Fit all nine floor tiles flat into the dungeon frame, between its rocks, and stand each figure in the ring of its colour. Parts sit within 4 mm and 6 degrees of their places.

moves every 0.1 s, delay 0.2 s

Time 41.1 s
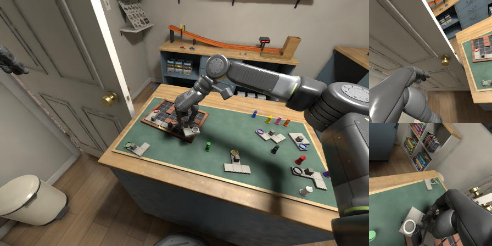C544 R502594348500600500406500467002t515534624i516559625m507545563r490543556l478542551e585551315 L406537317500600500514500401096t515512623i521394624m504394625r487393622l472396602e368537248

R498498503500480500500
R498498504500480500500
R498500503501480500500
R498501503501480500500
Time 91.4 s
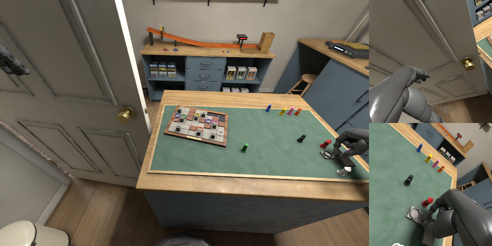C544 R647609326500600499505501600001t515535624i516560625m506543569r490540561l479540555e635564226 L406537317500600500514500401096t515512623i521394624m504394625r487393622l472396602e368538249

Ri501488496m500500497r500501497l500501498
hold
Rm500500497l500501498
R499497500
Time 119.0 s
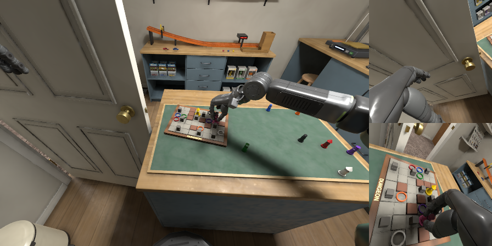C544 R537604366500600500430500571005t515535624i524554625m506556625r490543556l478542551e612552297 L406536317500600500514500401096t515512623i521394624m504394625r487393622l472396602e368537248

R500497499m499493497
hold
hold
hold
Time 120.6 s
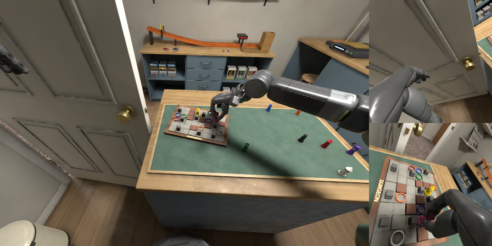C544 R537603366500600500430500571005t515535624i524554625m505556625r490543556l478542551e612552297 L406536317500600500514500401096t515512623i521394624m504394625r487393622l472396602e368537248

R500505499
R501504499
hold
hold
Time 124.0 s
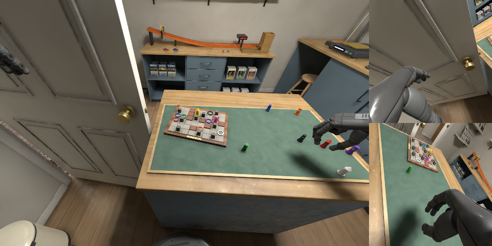C544 R621591318499600501430499572024t515527624i524566625m506566625r490540566l478540559e635560227 L406536317500600500514500401096t515512623i521394624m504394625r487393622l472396602e368537248

R533522481
R520523488
R507514496
R501505499
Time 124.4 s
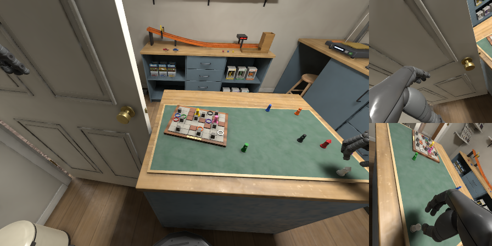C544 R637598309499600501430499572024t515527624i524566625m506566625r490540566l478540559e634562222 L406536317500600500514500401096t515512623i521394624m504394625r487393622l472396602e367537248

R499500501
hold
hold
hold
hold
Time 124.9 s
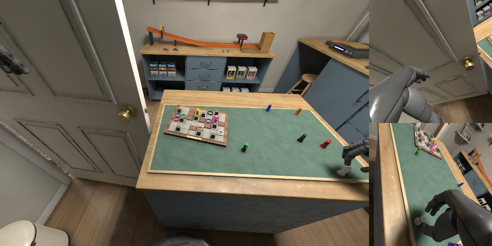C544 R639601308500600500430500572024t515527624i524566625m506566625r490540566l478540559e634562221 L406536317500600500514500401096t515512623i521394624m504394625r487393622l472396602e368537248

R498499502
R497499503
R498499502
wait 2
R498506500500499499500
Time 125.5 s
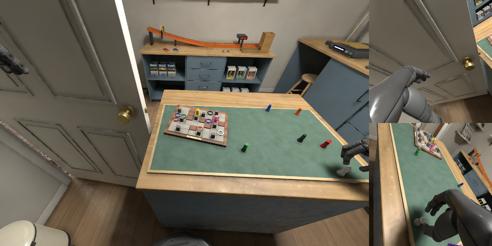C544 R638601308500600500430500572024t515527624i524566625m506566625r490540566l478540559e634562221 L406536317500600500514500401096t515512623i521394624m504394625r487393622l472396602e368537248

R498513500
R498518500
R499517501t500503500i500497500m500498500
R499513501t500505500i500495500m500495500
R499508501t500505500i500494500
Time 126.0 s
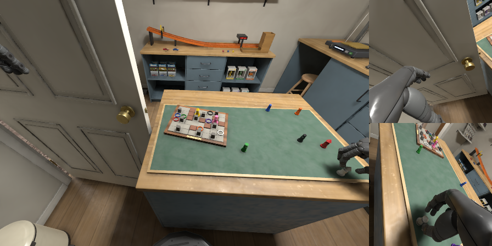C544 R638606308500600500429500571024t515527624i524566625m506566625r490540566l478540559e634563221 L406536317500600500514500401096t515512623i521394624m504394625r487393622l472396602e368537248

R499503500t500504500i499494500m500495500
R499501500t500504500i499494500m500495500
Rt500504500i500494500m500495500
Rt500504500i500494500m500495500
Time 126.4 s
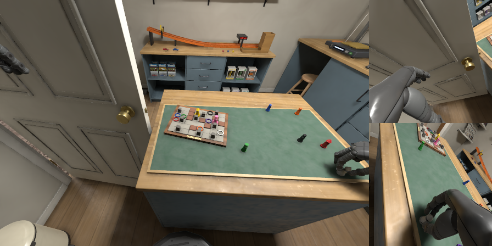C544 R638609308500600500429500571012t515533624i524560626m506561625r490540566l478540559e634563221 L406536317500600500514500401096t515512623i521394624m504394625r487393622l472396602e368537248

Rt500499500i500499499m500495500
Rm500495500
Rt501506498i499496498m500499499
Rt501512497i499494499m500499499r500500498l500500498
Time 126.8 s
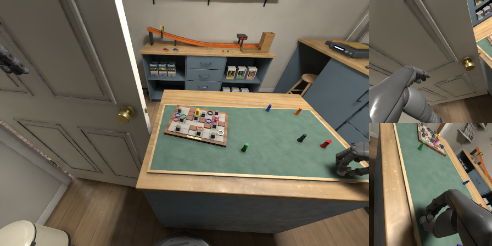C544 R638609308500600500429500571008t515533625i524556626m507555626r490540566l478540559e634563221 L406536317500600500514500401096t515512623i521394624m504394625r487393622l472396602e368537248

Rt501514496i499493499m500499498r500500497l501500497
R497492501t501512497i499493498m499497498
R493479503m499496498r500500497l501501498
R482469508t502510497i498492497r500500497l500500498
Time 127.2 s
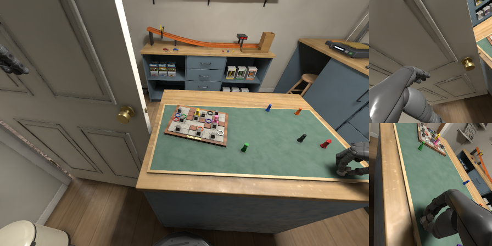C544 R638609308500600500429500571006t514535624i524556626m507556625r490540564l479540557e634563221 L406536317500600500514500401096t515512623i521394624m504394625r487393622l472396602e368537248

R468467514499501500500l500500498e502499508
R456473519499503500500r500500497l500500498
R449481523500503500500i498492497r500500497l500501498
R446489524500503500500t503511497l500501498
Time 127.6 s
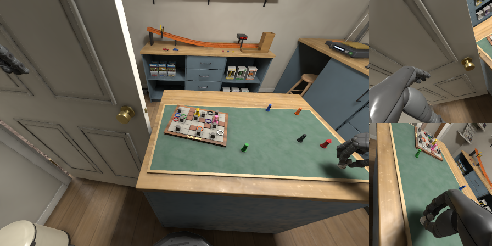C544 R629598312501600500430501572005t514535624i525556626m506555625r491540561l479540555e635562224 L406536317500600500514500401096t515512623i521394624m504394625r487393622l472396602e368537248

R445494524500503501500i498491497r500501498l500501498
R445497524500504501500m500496498r499501498l500501498
R445499524500504500500i497491497
R445499524501503500500t503512496i497490496r499501499
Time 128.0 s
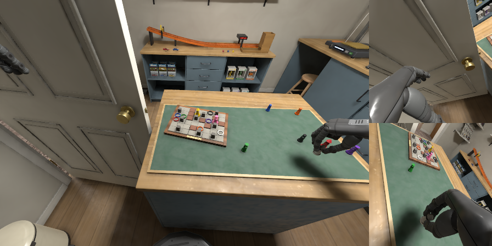C544 R608594321500600499434501575005t514536624i525555626m506555625r491540558l479541552e636559232 L406536317500600500514500401096t515512623i521394624m504394625r487393622l472396602e368537248

R445499523501503500500
R445499523500504501500t503513496r500502499
R445500523500504501500i497490496
R445500524500503500500
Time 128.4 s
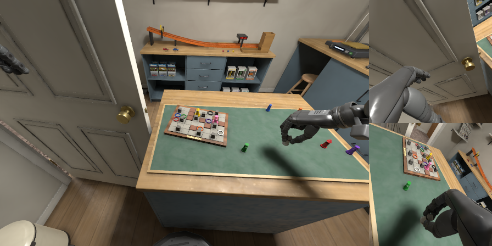C544 R586594331501600500437501578004t514535624i525555626m506555625r490541557l478542551e636555247 L406536317500600500514500401096t515512623i521394624m504394625r487393622l472396602e368537248

R445500524500503500500e488491553
R446501524501504500500e483489553
R446502523501504500500e479490552
R448507521500503500500
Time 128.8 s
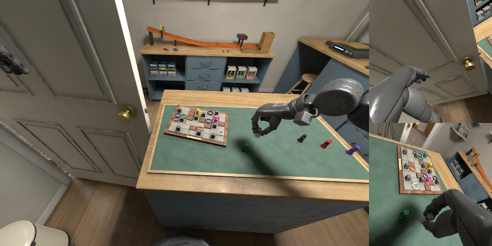C544 R564595340500600499441501581004t514536624i524555626m506555625r490543556l478542551e631553268 L406537317500600500514500401096t515512623i521394624m504394625r487393622l472396602e368537248

R453510520500503501500
R463514516
R477516509501502500500
R489513504
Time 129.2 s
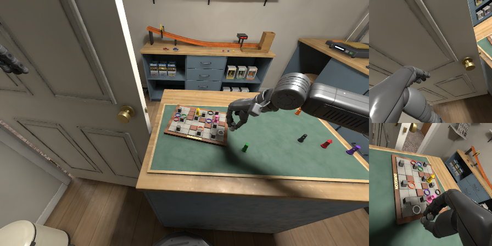C544 R544598349500600499444501583004t514536624i524555626m506555625r490543556l478542551e622551286 L406536317500600500514500401096t515512623i521394624m504394625r487393622l472396602e368537248

Rt504513496i497488496m500497499
R501501499
hold
hold
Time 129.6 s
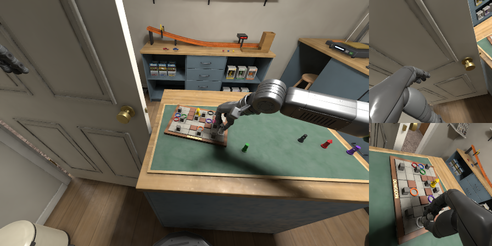C544 R540602351501600500445501584004t514536624i524555626m506555625r490543556l478542551e620552289 L406536317500600500514500401096t515512623i521394624m504394625r487393622l472396602e368537248

hold
hold
R501499499
R502499498
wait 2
